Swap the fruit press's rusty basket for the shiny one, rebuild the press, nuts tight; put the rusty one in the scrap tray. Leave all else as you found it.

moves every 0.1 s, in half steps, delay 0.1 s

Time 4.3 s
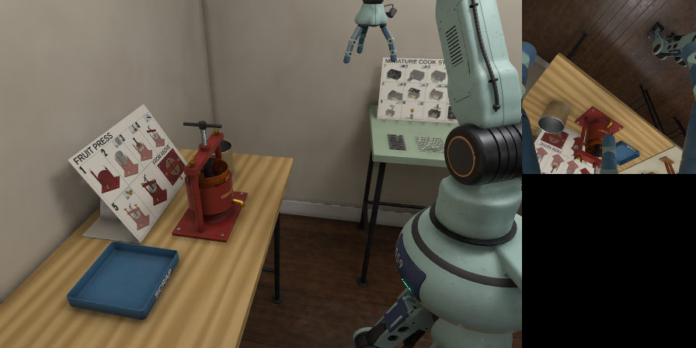C531 R580569538500600500502500400142t500418647i571541647m429541647e593507453

hold
B502498500
B507493500
B514487500
B521481500
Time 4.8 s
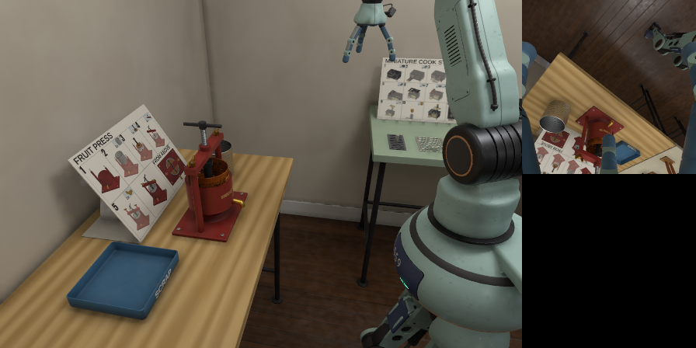C531 R578569541500600500502500400142t500418647i571541647m429541647e590507456

B527475501
B531471501
B533468501
B535466500
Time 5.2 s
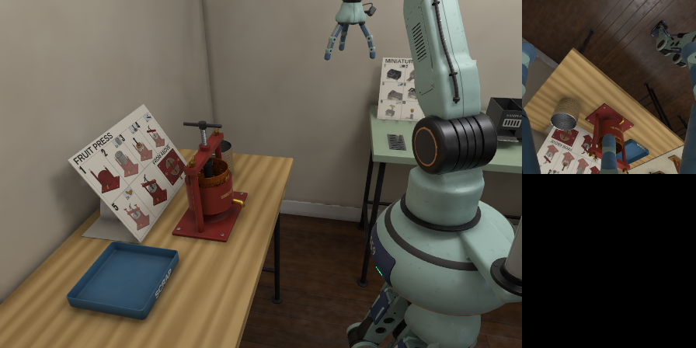C531 R563569553500600500503500400142t500418647i571541647m429541647e577507468

B536466500
B535468501
B532471501
B528474500
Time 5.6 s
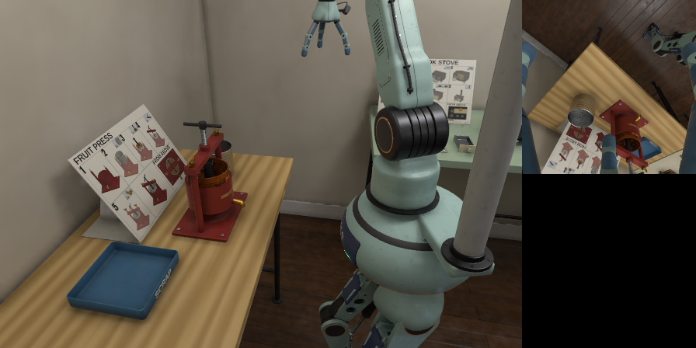C531 R549569566500600500503500400142t500418647i571541647m429541647e565507479

B523478500
B517483501
B510490501
hold
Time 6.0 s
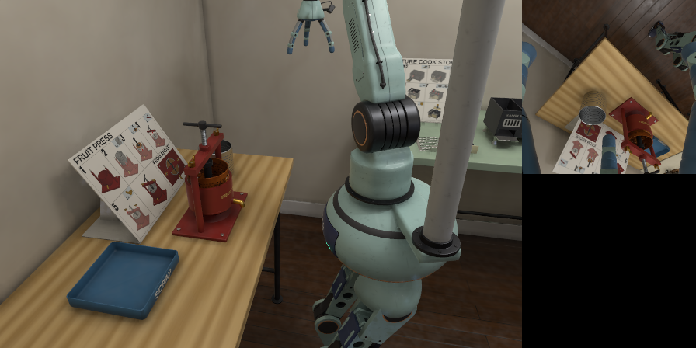C531 R538570575501600500503500400142t500418647i571541647m429541647e553507490

hold
hold
hold
hold
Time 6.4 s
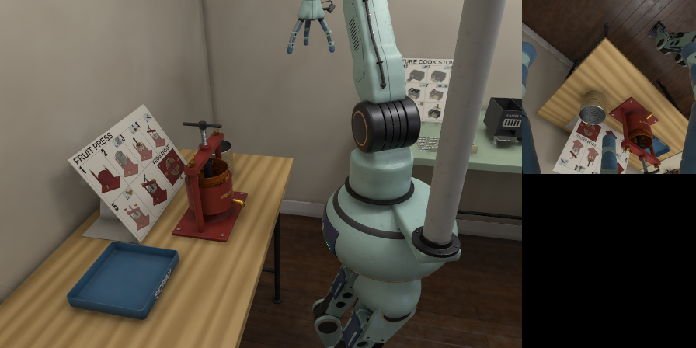C531 R539569574500600500503500400142t500418647i571541647m429541647e553507489

hold
hold
R498500495t500501500i499500500m501500500
R485504478t500512500i490494500m510494500
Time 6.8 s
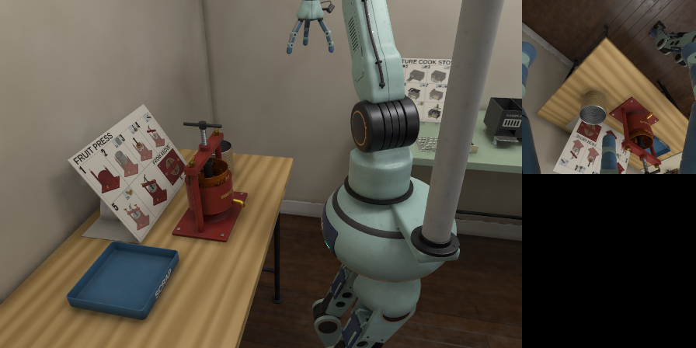C531 R539569574500600500503500400142t500418647i571541647m429541647e553507489

R470506456502500501500
R456510432503498499500t500510499i491495499m509495499
R445512414503498499500t500507499i491495499m509495499
R442512408503498502500t500506500i490495500m510495500
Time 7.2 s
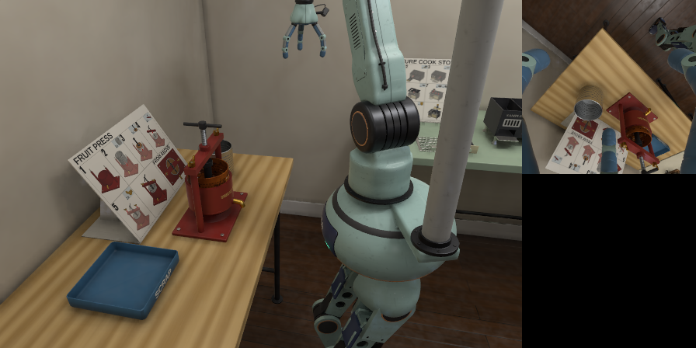C531 R531571563501600501504501400121t500431647i559534647m441534647e551502481

R440514407503498502500t500505500i490494500m510494500
R441514410502498501500t500506500i489494500m511494500
R441514410502498501500t500507500i490494500m510494500
R442514408502498501500t500508500i490494500m510494500
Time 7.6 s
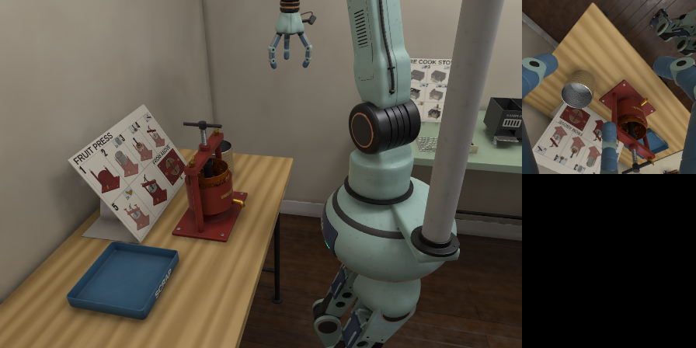C531 R516575540500600505506505400094t500440646i545526647m455526647e551495460

R442514408502498501500t500509500i490494500m510494500
R440514407502498501500t500509500i490494500m510494500
R439514409502498501500t500509500i496497500m504497500
R439514409502498501500t500511500i496498500m504498500
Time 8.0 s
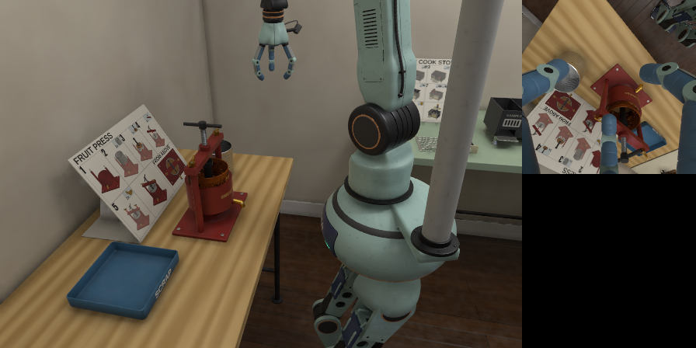C531 R503578520500600508507508401070t500451647i535520647m465520647e553493448

R441514410502498501500t500504500i499499500m501499500
R442514408501498503500t500507499i487493497m513493497
R442514408501498503500t500504500i499500500m501500500
R439514409502498501500t500505500
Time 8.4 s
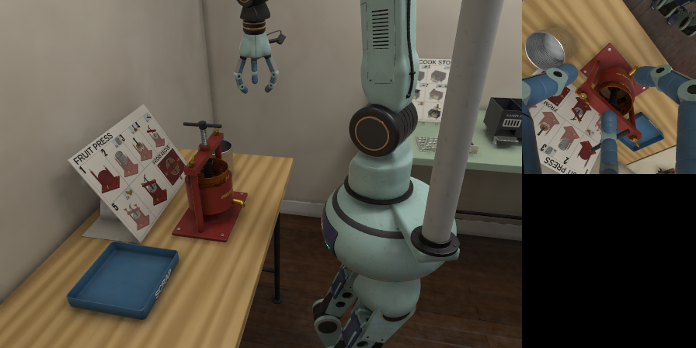C531 R492581502500599510508510401056t500459646i529517646m471517646e555492444

R439516409502498501500i505503501m495503501
R439516409502498501500
R439514409502498501500
R440514407
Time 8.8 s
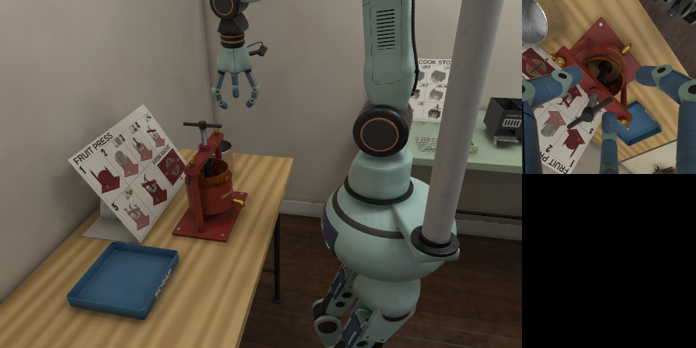C531 R477585479499599514510514401059t500462646i532519646m468519646e553493442

R439516409501498503500
R439520409501498503500
R441526410502498501500
R446540417502498501500
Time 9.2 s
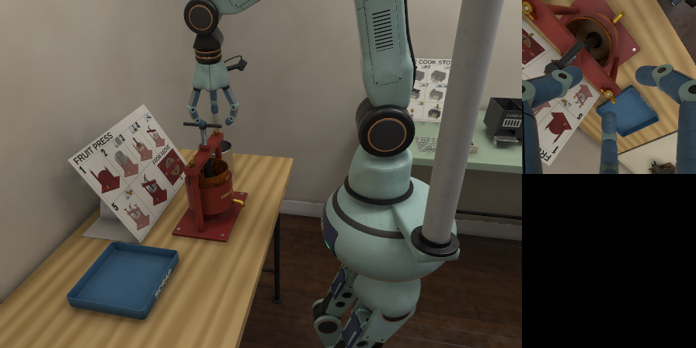C531 R464589459499599516511516402060t500462646i533519646m467519646e544494441

R451554427502498501500
R463550447
R476538466
R488520484499500502500
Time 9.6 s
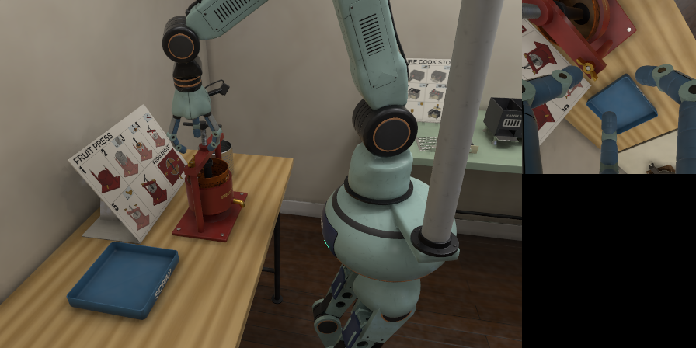C531 R456599447498598517512517402060t500462646i533519646m467519646e534497439

hold
hold
R502526508
R505550512
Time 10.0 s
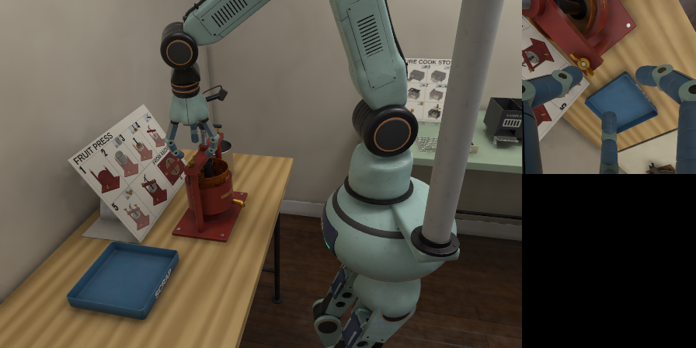C531 R456602447498599517512517402060t500462646i533519646m467519646e532498439

R503556511
R503548506
R503538504
R501526503
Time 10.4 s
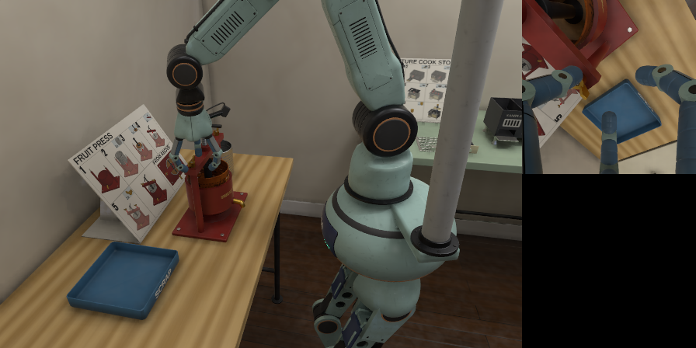C531 R457613449498599517512517402060t500462646i533519646m467519646e527500439

R492512514
R484504525
R474500522
R465500510
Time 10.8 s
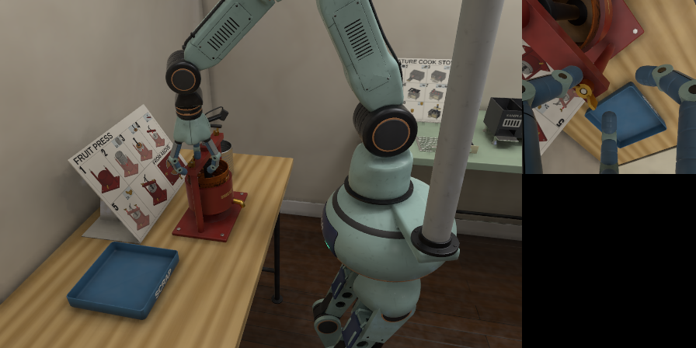C531 R454615452498599517512517402059t500463646i533519646m467519646e525501440

R462500495
R468500480t500498501
R479500468
R492498461
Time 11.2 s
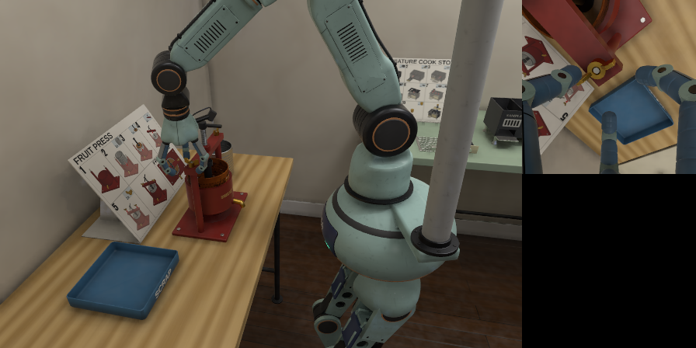C531 R447615450498599517511517402061t500460647i533519646m467519646e520504440

R507500463
R522500469t500503499
R532500479t500504499
R538500494t500505499
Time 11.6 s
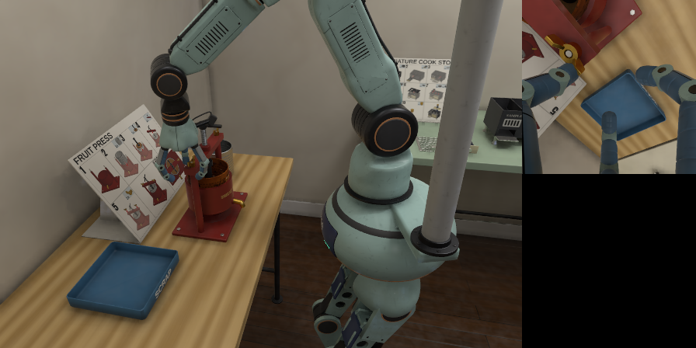C531 R451614442498598517512517402061t500459647i533519646m467519646e522503437

R538498510t500505499
R532498525
R517498535
R504500539t500498500
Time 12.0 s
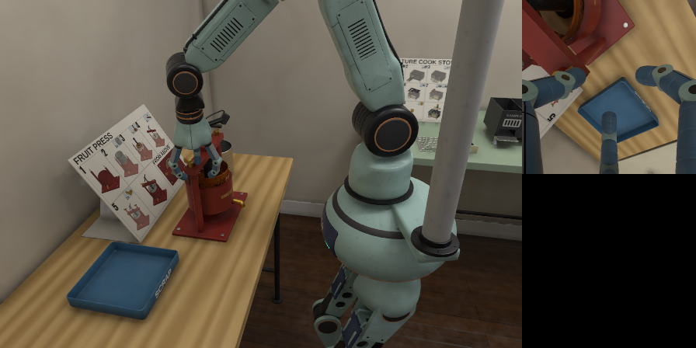C531 R457614447498599517512517402057t500466646i533519646m467519646e527500438

R488500537t500497501
R476500530t500495501
R465500517t500494501
R462500502
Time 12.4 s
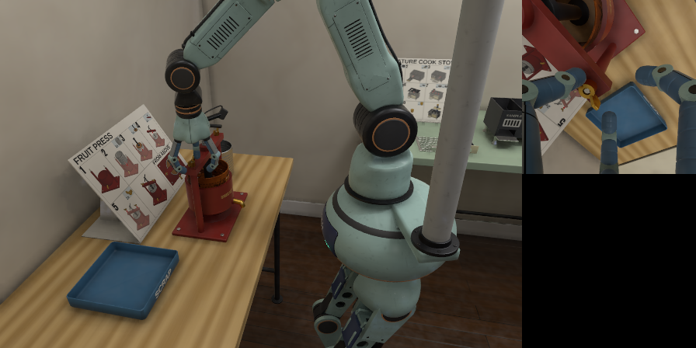C531 R453614453498599517512517402058t500464646i533519646m467519646e524502441

R464502487t500495501
R471500474
R486500464
R498500462t500501500
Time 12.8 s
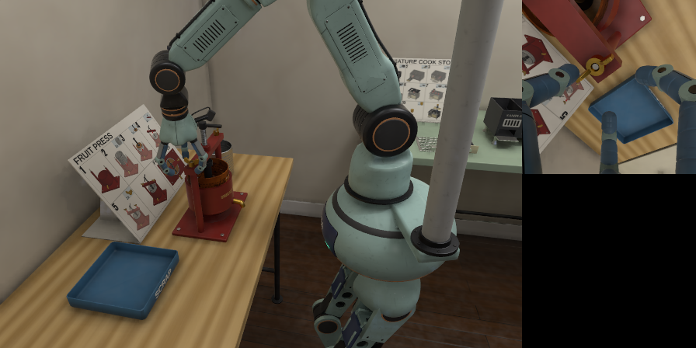C531 R447614448498599517512517402063t500458647i533519646m467519646e519504439

R515500465t500503500
R527500472t500505499
R536498486t500506499
R539500499t500507499
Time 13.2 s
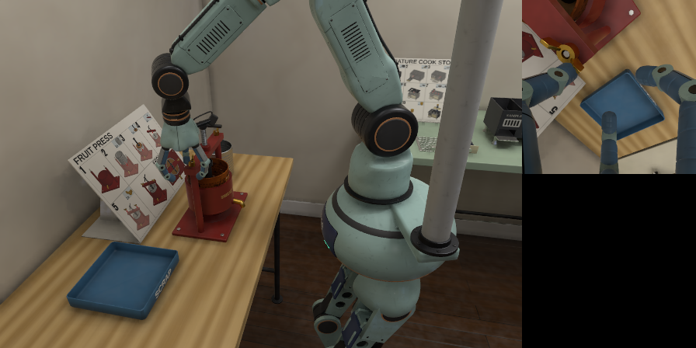C531 R450614443498598517512517402062t500458647i533519646m467519646e521503437

R535500515t500505499
R527500529
R514498537
R499500538t500498501
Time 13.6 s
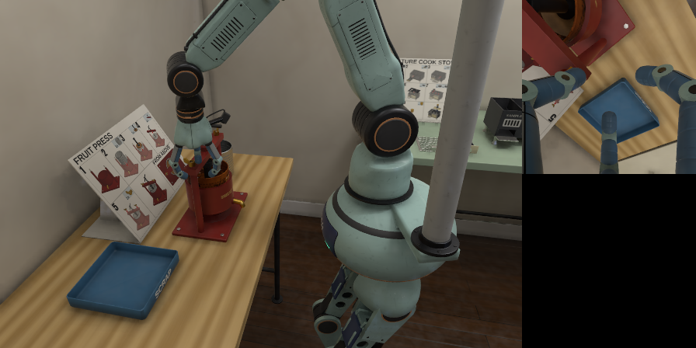C531 R457614446498599517512517402057t500466646i533519646m467519646e527500438

R483500534t500497501
R471500527t500495501
R464500512t500495501
R461500496t500495501
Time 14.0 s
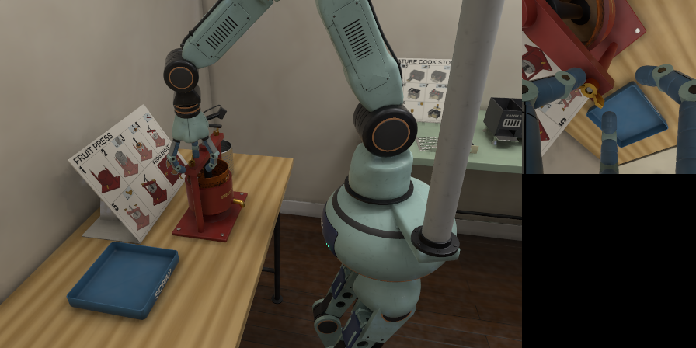C531 R452614453498599517512517402058t500464646i533519646m467519646e523502441

R467500481t500496501
R475500470
R489500462
R505500462
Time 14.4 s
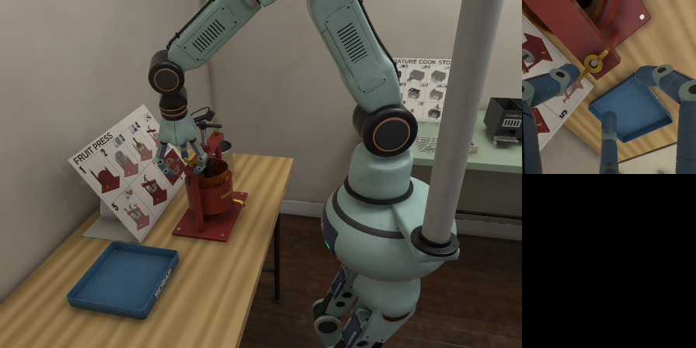C531 R447614448498599517512517402062t500458647i533519646m467519646e520504439

R520500468t500503500
R532500476t500505499
R537500491t500506499
R540500506t500506499
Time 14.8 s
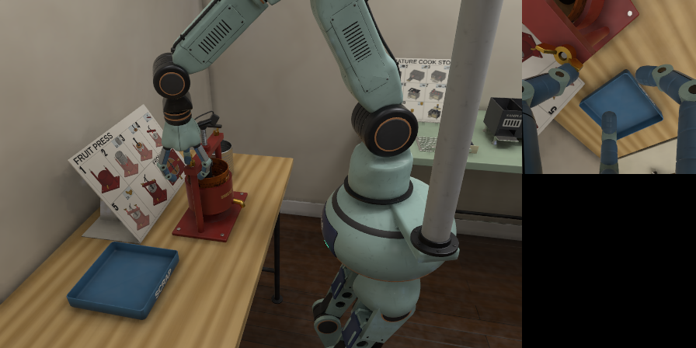C531 R451614442497598517512517402061t500459647i533519646m467519646e522503437

R533498523
R523498533
R506500538
R490500538t500497500
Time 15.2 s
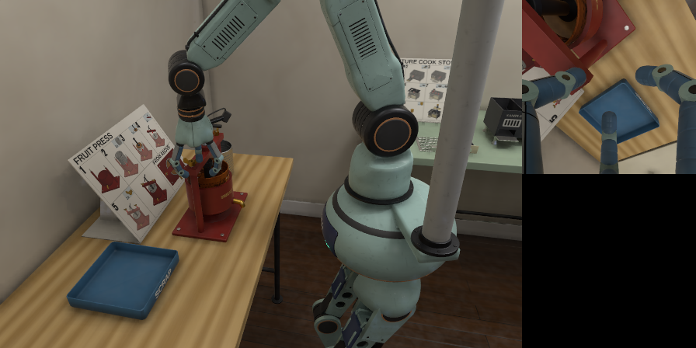C531 R457614448498599517512517402057t500466646i533519646m467519646e527500439

R476500530
R468500521t500495501
R463500505t500495501
R462500490t500495501
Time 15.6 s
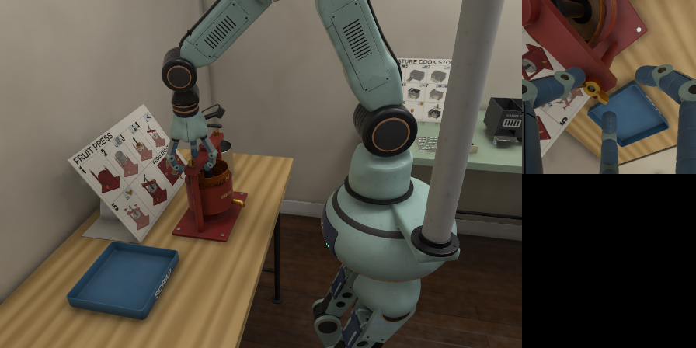C531 R452613453498599517512517402058t500464646i533519646m467519646e524502440

R470500476
R483502465
R496500461
R511500465t500502500
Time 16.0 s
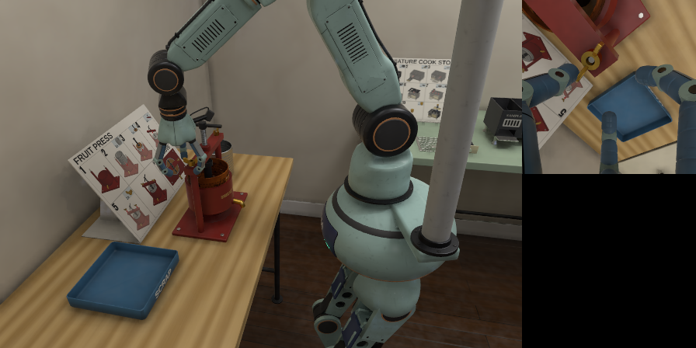C531 R447614447498598517511517402063t500458647i533519646m467519646e520504439

R525500472t500504499
R535500483t500506499
R539500496t500507499
R539498513
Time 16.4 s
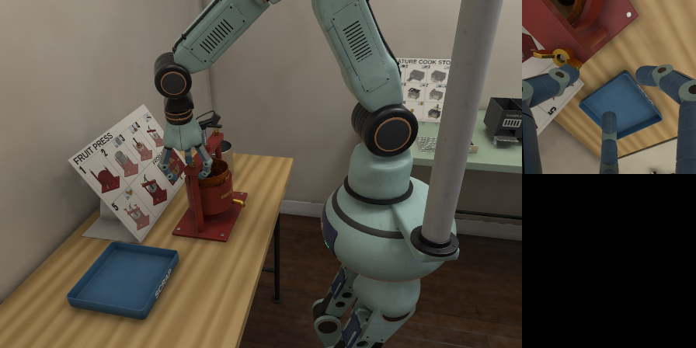C531 R452614442497598517512517402061t500460647i533519646m467519646e523502437

R530498528t500502500
R516498537
R500500537
R485500535t500497501
